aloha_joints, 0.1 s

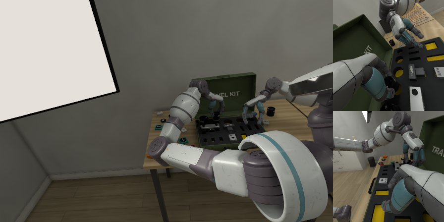R joints 98 50 -65 104 119 -71 -8, 613 -79 925, -56 25 -79, 39 92 1, 30, tips 21 23 153, 22 93 155, 9 54 93. L joints 95 37 -50 97 84 -79 -21, 770 85 929, -1 0 -100, -34 94 0, 36, tips 21 -28 153, 34 -84 154, 8 -85 154. Torso joints 347. Base. Camera -223 477 1601, 86 -6 -51, -15 -98 -14
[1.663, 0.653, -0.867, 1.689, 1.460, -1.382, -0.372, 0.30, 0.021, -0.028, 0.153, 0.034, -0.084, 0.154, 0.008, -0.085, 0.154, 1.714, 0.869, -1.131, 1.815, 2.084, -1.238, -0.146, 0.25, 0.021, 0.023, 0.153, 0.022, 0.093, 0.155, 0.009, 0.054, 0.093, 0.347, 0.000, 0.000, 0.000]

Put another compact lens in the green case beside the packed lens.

[1.644, 0.656, -0.874, 1.691, 1.449, -1.358, -0.380, 0.18, 0.023, -0.052, 0.147, 0.033, -0.073, 0.151, 0.008, -0.073, 0.150, 1.713, 0.870, -1.130, 1.815, 2.085, -1.238, -0.147, 0.25, 0.021, 0.023, 0.153, 0.021, 0.093, 0.155, 0.009, 0.054, 0.092, 0.347, 0.000, 0.000, 0.000]
